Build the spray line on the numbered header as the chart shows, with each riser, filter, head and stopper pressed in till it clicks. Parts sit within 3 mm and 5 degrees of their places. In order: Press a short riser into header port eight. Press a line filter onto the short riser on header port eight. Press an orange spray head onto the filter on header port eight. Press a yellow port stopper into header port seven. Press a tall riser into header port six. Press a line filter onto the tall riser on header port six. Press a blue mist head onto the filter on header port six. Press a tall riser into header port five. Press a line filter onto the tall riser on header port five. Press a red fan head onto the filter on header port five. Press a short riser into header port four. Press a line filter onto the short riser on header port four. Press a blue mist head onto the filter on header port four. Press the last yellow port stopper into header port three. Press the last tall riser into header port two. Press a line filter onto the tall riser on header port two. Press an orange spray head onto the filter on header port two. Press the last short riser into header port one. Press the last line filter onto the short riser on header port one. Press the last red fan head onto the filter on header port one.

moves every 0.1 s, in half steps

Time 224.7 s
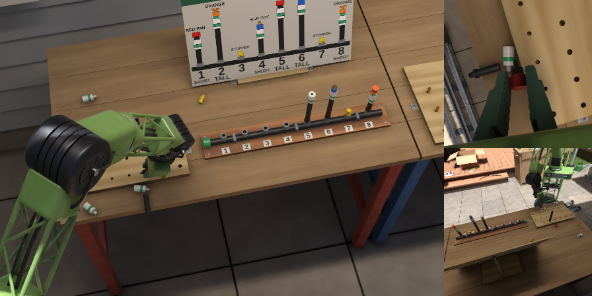C560 R441912473462592505485488598019e423767406

R619466550511488473500
R619466550511488473500
R619464550513486473500
R619464550513486473500
R617464550511488471500
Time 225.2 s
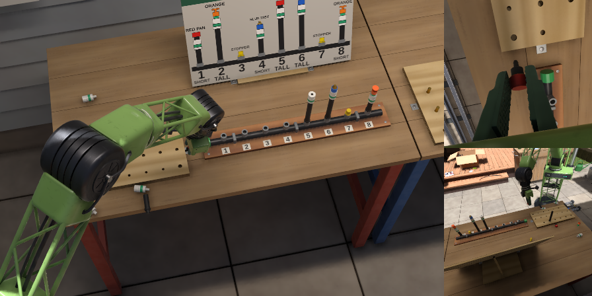C560 R474902487484598512469484594019e430770404

R619464550511488471500
R619462550511488471500
R619462550511488471500
R619462550511486471500
R621460550512486469500
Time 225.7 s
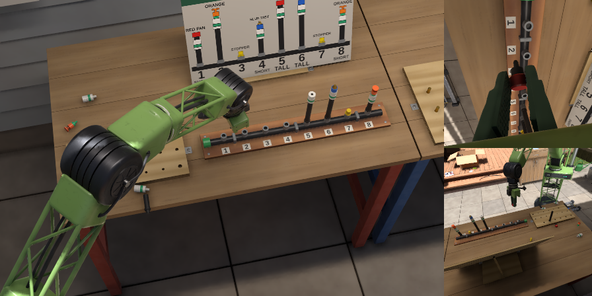C560 R507891501508598521454485587019e437777406

R619462550512488469500
R619460552510488469500
R621462550510488469500
R621462550510488469500
R619462550510488467500
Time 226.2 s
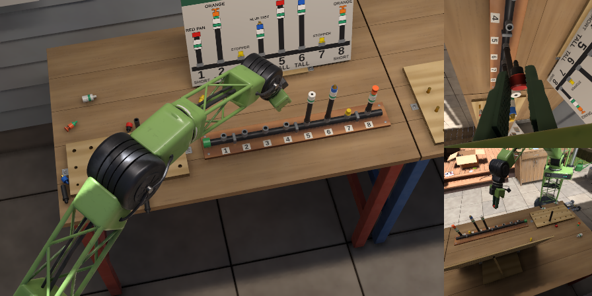C560 R540880514531590532440492580019e447790409

R617468550510488467500
R604480543511490471500
R584498534511492475500
R553518525507494482500
R523532513
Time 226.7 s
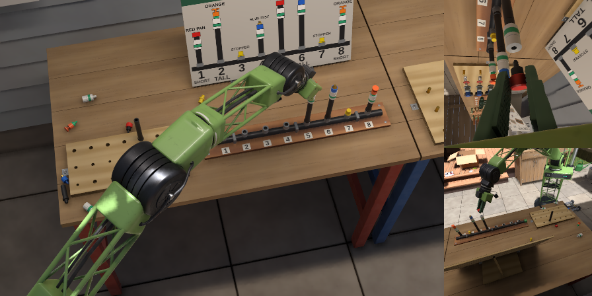C560 R562879524546579540434500575019e457806413

R504532504
hold
hold
hold
R500502500
R500506500
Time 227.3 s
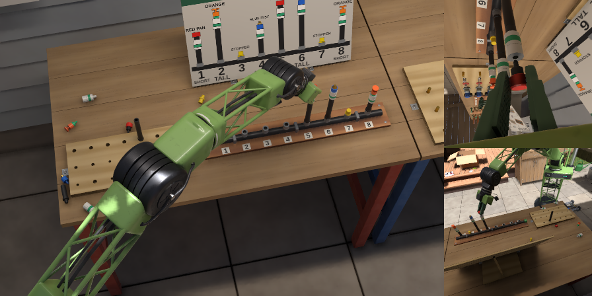C560 R562882524546579541434500575019e457807414

R500510500
R500512500
R500510500
R502512500
R502516500
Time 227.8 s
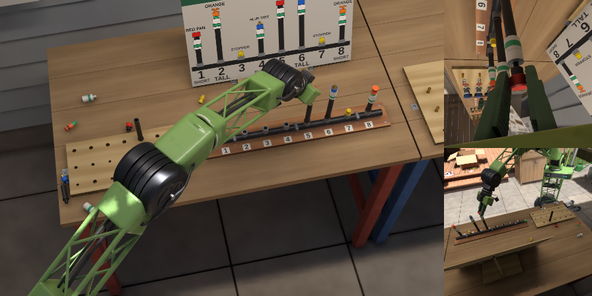C560 R562884524546579541434500575019e458808414

R500518500
R500520500
R502524500
R502526500
R502528500
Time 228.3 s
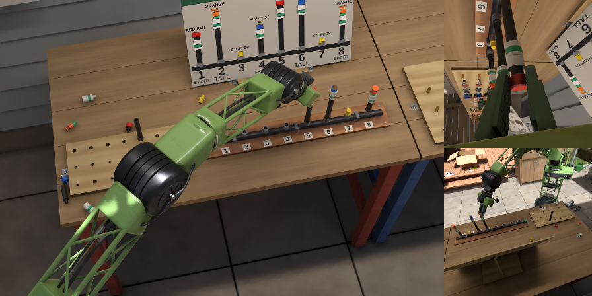C560 R562886524546578541434500575019e458808414

R502530500
R502504502500500500500
R502504500498500502500
hold
hold
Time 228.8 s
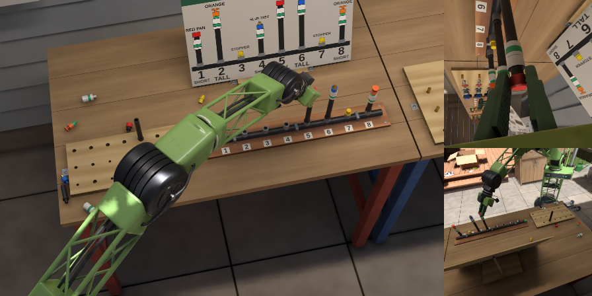C560 R562886524546578542433500575019e458808414

hold
hold
R500500500
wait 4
R500500500500500500517
hold
hold
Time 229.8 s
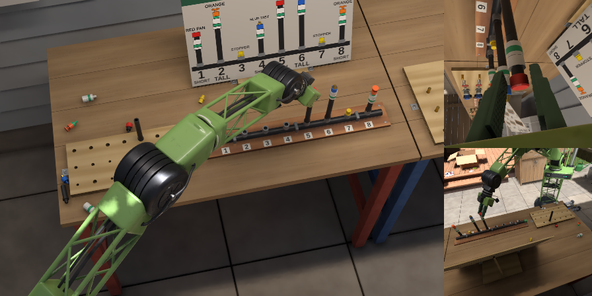C560 R562886524546579541433500575035e458808414

hold
R496492494
R485476487498500502500
R473462479498500502490
R463462476498498500500
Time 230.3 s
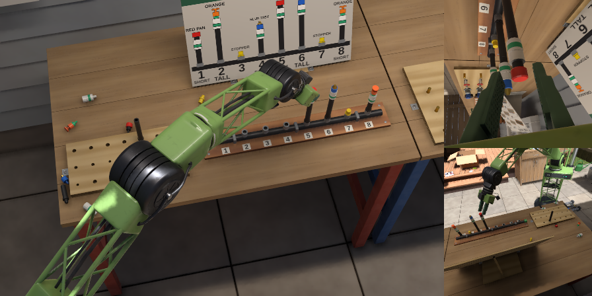C560 R559881521545579541433500575035e455802412

R444472471494494500500
R416486464490490503500
R396500463486484505500
R388514464484482505500
R386528464484482505500
